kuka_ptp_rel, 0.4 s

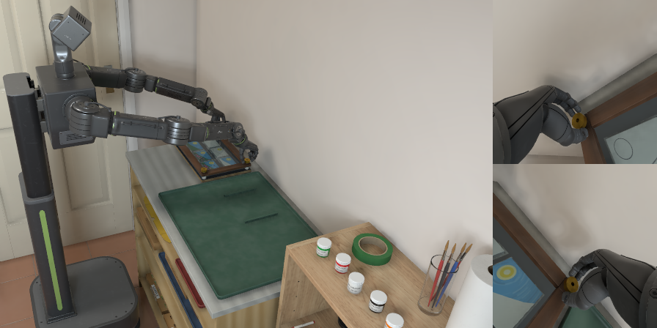R joints 79 17 -102 41 80 -36 23, 727 -153 897, 0 0 -100, 98 18 0, 28, tips 12 19 104, 20 59 105, 5 60 105, -8 33 55, -18 33 49. L joints 74 16 -89 45 51 -51 55, 723 157 898, 0 0 -100, -98 -19 0, 28, tips 13 -19 104, 20 -59 105, 5 -59 105, -8 -33 54, -18 -33 50. Torso joints 769. Base. Camera -143 -1773 2000, 40 75 -52, 90 -44 6

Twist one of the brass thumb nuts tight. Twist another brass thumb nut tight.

R: PTP_REL {A1 1.20, A2 -0.79, A3 -3.32, A4 1.81, A5 -7.12, A6 -2.32, A7 16.43}
R: GRIP(20.8)
R: SET_thumb({thumb_x 0.4, thumb_y 3.5, thumb_z -1.0})
R: SET_index({index_x -1.0, index_y -2.4, index_z -0.6})
R: SET_middle({middle_x 0.5, middle_y -2.8, middle_z -0.9})
L: PTP_REL {A1 -0.42, A2 1.47, A3 1.45, A4 0.08, A5 5.07, A6 3.87, A7 -12.27}
L: GRIP(15.2)
L: SET_thumb({thumb_x 0.7, thumb_y -7.9, thumb_z -1.9})
L: SET_index({index_x -0.6, index_y 4.5, index_z -1.0})
L: SET_middle({middle_x 0.0, middle_y 4.1, middle_z -1.4})
L: SET_little({little_x 0.2, little_y 0.5, little_z -1.0})
